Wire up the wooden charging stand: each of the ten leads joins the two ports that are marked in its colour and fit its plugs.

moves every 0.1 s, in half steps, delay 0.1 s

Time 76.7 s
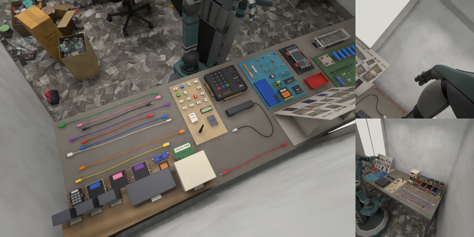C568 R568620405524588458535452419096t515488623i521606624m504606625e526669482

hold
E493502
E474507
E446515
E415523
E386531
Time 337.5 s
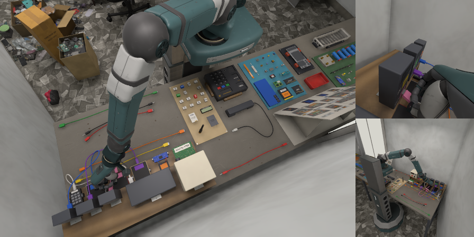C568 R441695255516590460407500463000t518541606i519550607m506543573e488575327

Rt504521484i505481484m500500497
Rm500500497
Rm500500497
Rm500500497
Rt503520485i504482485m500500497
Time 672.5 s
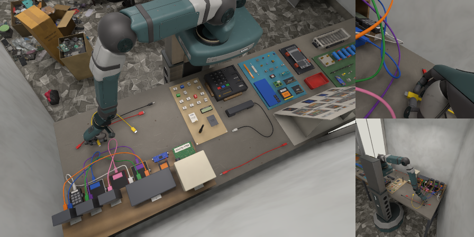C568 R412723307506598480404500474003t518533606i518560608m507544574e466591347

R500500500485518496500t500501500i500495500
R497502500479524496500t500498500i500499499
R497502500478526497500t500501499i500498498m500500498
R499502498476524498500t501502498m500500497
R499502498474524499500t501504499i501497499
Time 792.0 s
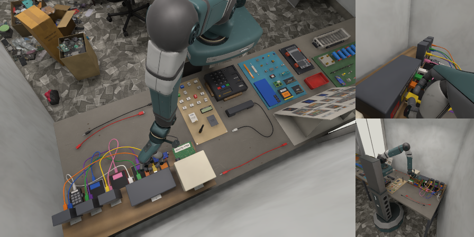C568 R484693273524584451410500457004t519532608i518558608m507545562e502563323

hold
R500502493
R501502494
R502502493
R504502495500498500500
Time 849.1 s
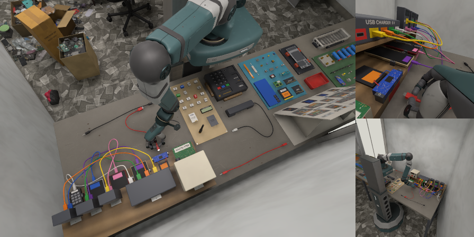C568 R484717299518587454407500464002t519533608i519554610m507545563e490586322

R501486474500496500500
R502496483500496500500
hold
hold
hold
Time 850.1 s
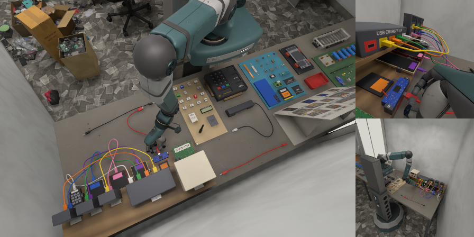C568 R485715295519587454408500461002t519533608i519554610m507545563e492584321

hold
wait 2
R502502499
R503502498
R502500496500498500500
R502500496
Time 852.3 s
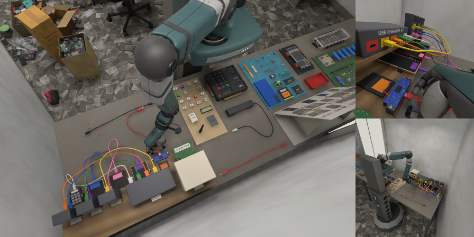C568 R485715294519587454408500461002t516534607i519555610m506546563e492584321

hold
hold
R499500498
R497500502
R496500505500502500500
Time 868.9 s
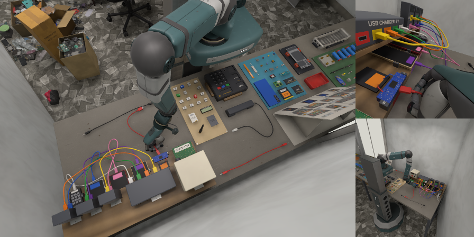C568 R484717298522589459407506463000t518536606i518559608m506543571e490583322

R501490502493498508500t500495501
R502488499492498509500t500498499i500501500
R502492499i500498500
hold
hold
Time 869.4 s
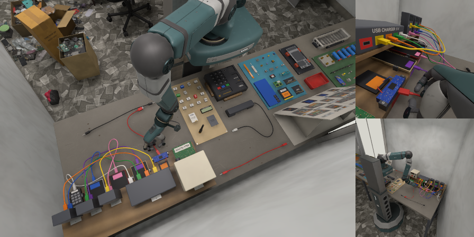C568 R484715298518588456408500462008t518531606i518564608m506543575e490583322

R500500500
Rt500505500i501495500
R497502500
R496504498i501495500
Ri500495500
Ri500495500
Rt500501500i500495500
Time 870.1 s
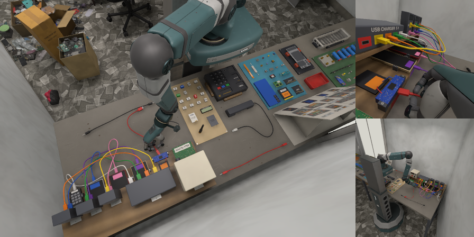C568 R483715298518588456408500462000t518536606i518557608m506543575e490584322

Rt500502500i501495500
Rt500503500i501495499
R503500500t500503500i501495499
R506500501498498501500t500499500i500499499
R506500498t501503498i501495497m500500498
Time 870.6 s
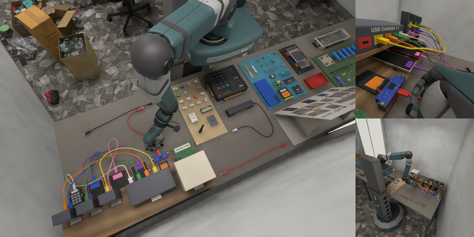C568 R483715298518588456408499462000t517537607i519553609m506543575e490584322

hold
R502500499t501504498m500500497
hold
Rt501504498i501495497m500500498
Rt501505498i501494497
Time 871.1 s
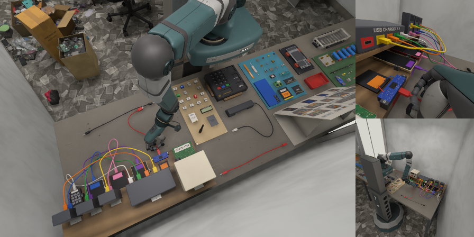C568 R484715298518588455408499461000t517537606i520552608m506543572e490584322

R501502494m500500498
R501502492t501506497i500493496
R500502490500498500500
R502502489
R500502490t503508497i502492496m500500499
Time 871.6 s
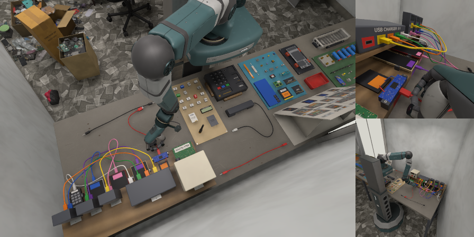C568 R484715297518588455408499461000t516537605i519552608m506543570e491585321

hold
Rt503508497i502490495
R502500489t502509496i499489494
hold
Rt503510495i502489493m500501499
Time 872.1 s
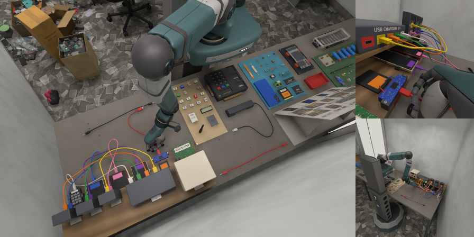C568 R484715297519587455408499461000t516538605i519553608m506543569e491584321

hold
Ri503488492
R498502491t503511495i502487492m500500499
R499502488
R499502486t504512494i503486491m500500499
hold
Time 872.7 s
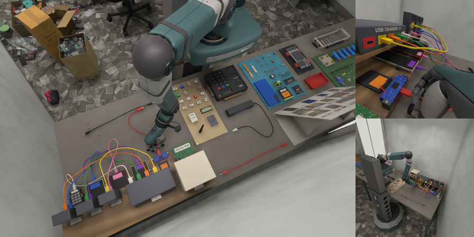C568 R485716297519587455408500461000t516539605i519553608m507544567e491585321

hold
R499500496501500502500t504510495i503488492
R498496501500502500500t501498501i500502498m500500502
R498496501t501484503i498518500m500501504
Rt499479503i497521500m500499507
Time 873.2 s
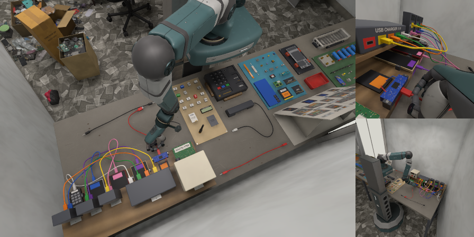C568 R485715297519587455408500462000t516539605i519555607m507544568e491584321

Rt499479501i497524500
R495496504t499488500i498513500
R490476513501502502500t500495499i499505500
R485456524504500505500t501499500i500499501
R477462540510496513500i500498500
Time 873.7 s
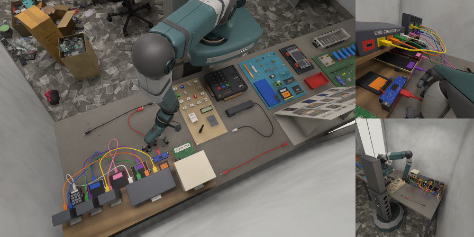C568 R484711299518588455407499462030t515516607i516579607m507543574e490579324

R471480552516490521500
R470496557518486524500
R470504557521486524500
R469508558522486523500
R469508558522486523500
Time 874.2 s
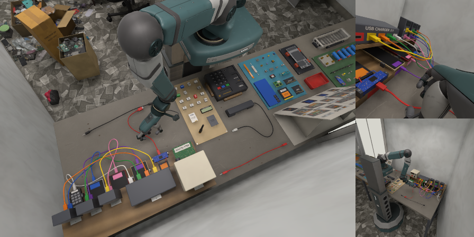C568 R475708314504596471413488452029t516516607i516577607m507543574e481577332

R468508557522486523500
R468508557524486522500
R469508558526486521500
R467506560526486521500
R467506560527486520500
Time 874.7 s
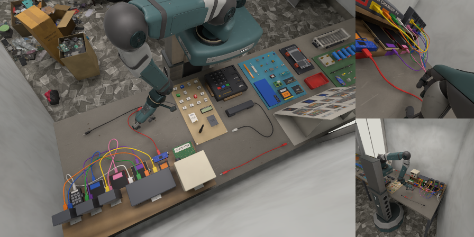C568 R466711330486599492424484437029t516516607i516577607m507543574e473579341

R469508558526486518500
R470508557526488518500
R471506554525488516500
R473506548522490513500
R477504540520492510500
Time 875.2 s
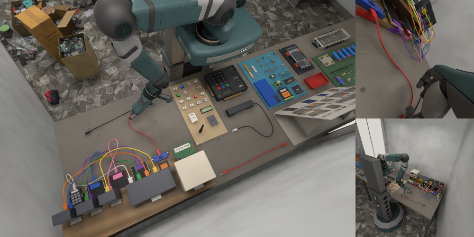C568 R458712346470594512435489425029t516516607i516577607m507543574e466581351

R488502524512494506500
hold
R500500503
hold
hold
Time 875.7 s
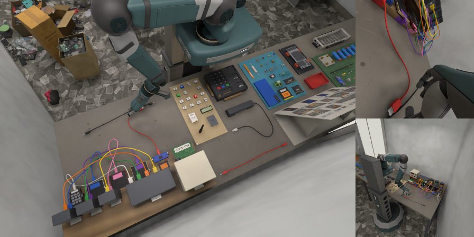C568 R455713350466592518438492422029t516516607i516577607m507543574e464581353

hold
hold
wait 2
R488516511507498502500
R480534520512496503500
R485536514
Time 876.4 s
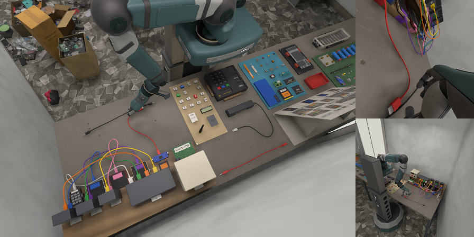C568 R453715352464591520439494421029t516516607i516577607m507543574e463584355

R495528504
R503516498500498500500
R505506494500496500500
R510502487500494500500
R516500481500492500500
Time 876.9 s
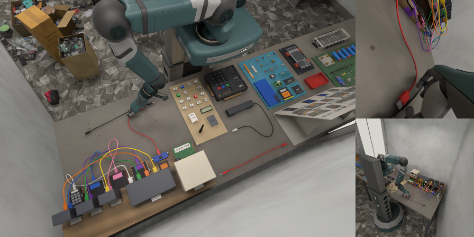C568 R453720352463591522441495420029t516516607i516577607m507543574e463588354

R521502474500490500500
R522506469500488500500
R519504466500488500500
R517504462500488500500
R513504460498488501500
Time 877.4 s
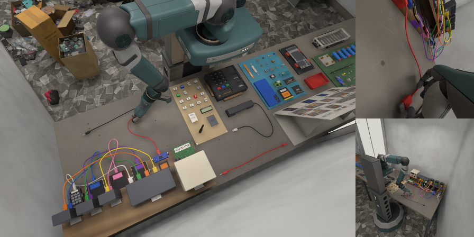C568 R458721344462590518449496414029t514517607i516577607m507543574e467589346

R511502462498490501500t503500500
R509502466500492500500
R506502471500492500500t504499500
R503502480
Rt503499500
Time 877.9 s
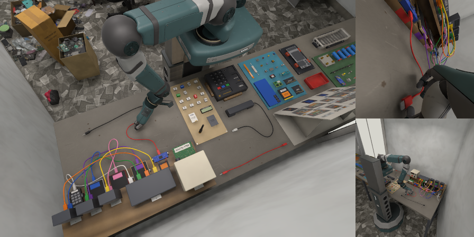C568 R460721336460590515457496410029t516516607i516577607m507543574e471588340

hold
Rt499500500
hold
hold
hold
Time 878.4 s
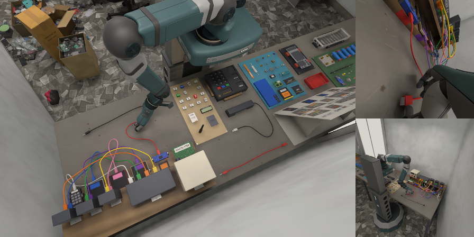C568 R460721335460590514457495410029t517516607i516577607m507543574e471588340

hold
R506502508506494501500t499502500
R512502516512490503500t500507499i501494499m500500499
R514502512509488506500t500503500i501496500m499500500
R515500504506488508500t501507498i501493498m500500499
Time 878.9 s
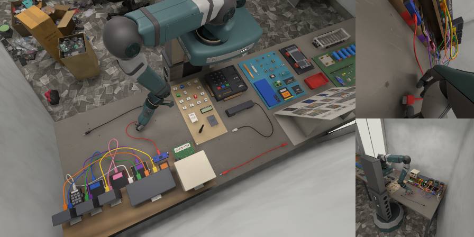C568 R462721337458589517462499408024t516520606i516575607m507543574e471589340

R516500491503488508500t501514496i502487495m500500497
R516500481501488504500t500502500i500497500m500501500
R517500472501488502500t500496501i499504502m500500501
R516500468500488500500
R515500466500488500500t500494501
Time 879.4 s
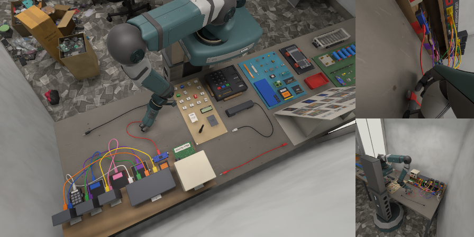C568 R466721333452587514473500404018t516524606i517570607m506544573e475590335

R515500466500490500500m500500501
R513500470500492500500
R511500474500492500500t500499500
R508500484
hold
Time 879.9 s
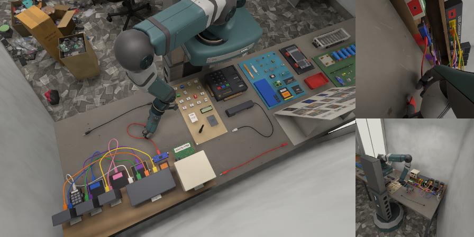C568 R469721325451586510481500402024t516519606i517573607m506543574e479589330

Rt500501500
hold
hold
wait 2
R499500498
hold
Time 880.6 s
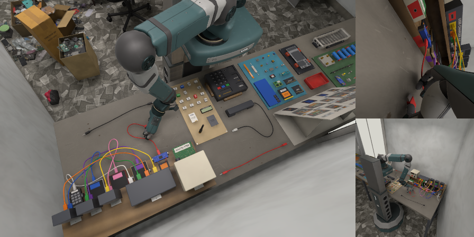C568 R469721325451587510481500402023t516520606i517573607m506543574e479589330

hold
hold
R498500507498504501500t501505500i501495500
R494500512496506501500
R492500513496506501500
R492498513497506500500t500503500i500495500
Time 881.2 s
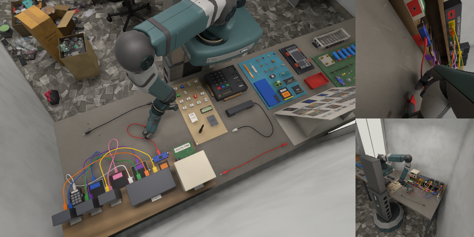C568 R468721326451587509478498402017t517524606i517569607m506543574e478590331

R494500512498506501500i500495500
R493500510498504501500t499497500
Ri501495500
Rt500496500i501495500
hold
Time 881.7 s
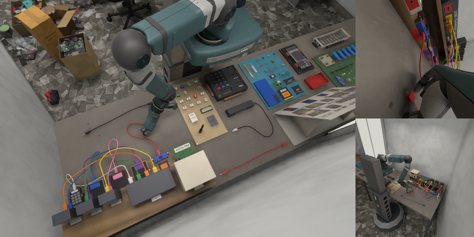C568 R467721328451587510475497403015t516523606i518563608m506543574e476591333

R500500500499502498500i500495500
R503500500496510491500i500495500
R506500498493518480500
R506500495492522476500i501495500
R505498496490524477500i501495500
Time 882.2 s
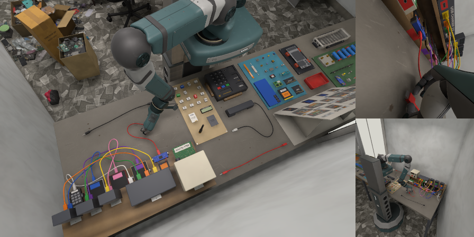C568 R468722328460591510466496406013t517522606i519556608m506543574e476588333

R505498496489524478500
R506500498489524478500t500503499i500499499m500500499
R505500496487526480500t501505500i500498500m500501500
R505500496487526480500i500499500
R506500498487526482500t499500500i500498499
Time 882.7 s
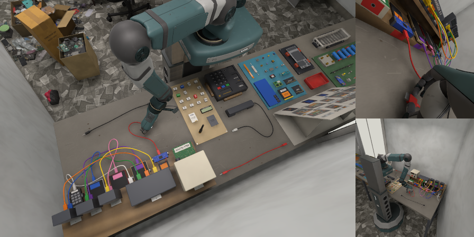C568 R470722327482598507444495418009t517525606i519553608m506544574e476585334

R506500498485526484500t499501499i501495497m500500498
R506500498485528484500t499503498i501493495m500500497
R506500498485528484500i501494496m500500497
R506500498484528485500t500505498i501493496m500500497
R506502498482528486500m500500497
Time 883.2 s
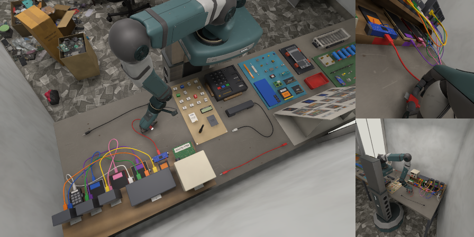C568 R472722326498600495424496435008t517525607i519553608m506544571e476585334

R506502498483526488500m500500497
R508502497482526489500m500500497
R508502497479526488500
R508502497479526488500m500500497
R509502498478526491500
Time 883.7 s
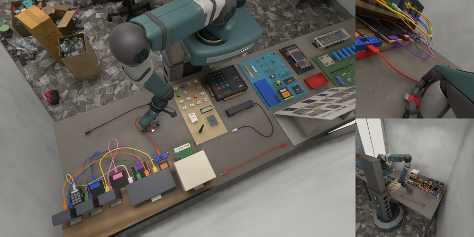C568 R475722324507597477410496458007t517527607i519553609m507544567e476589334

R507502500477524492500
R508504497475524494500m500500497
R508504497474522492500
R509504496472522493500
R509504496471520494500
